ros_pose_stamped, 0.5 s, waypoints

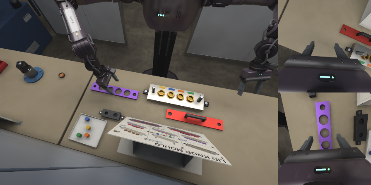R 446 -263 71, 3 34 -94, 100 -8 0, 81. L 421 433 143, 49 12 -86, 25 -97 0, 70. Base. Camera 825 -18 767, -45 -12 -88, -17 98 -4
right_pose: {position: {x: 0.4464, y: -0.2630, z: 0.0706}, orientation: {x: -0.725, y: -0.666, z: -0.128, w: 0.119}}
right_gripper: {position: 0.0815}
left_pose: {position: {x: 0.4210, y: 0.4325, z: 0.1430}, orientation: {x: -0.958, y: -0.121, z: -0.258, w: 0.032}}
left_gripper: {position: 0.0696}
base: {forward: 0.0000, left: 0.0000, turn_left: 0.000}

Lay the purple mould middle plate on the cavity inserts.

right_pose: {position: {x: 0.4452, y: -0.2773, z: 0.0284}, orientation: {x: -0.724, y: -0.668, z: -0.128, w: 0.117}}
left_pose: {position: {x: 0.4208, y: 0.4318, z: 0.1425}, orientation: {x: -0.958, y: -0.121, z: -0.258, w: 0.031}}
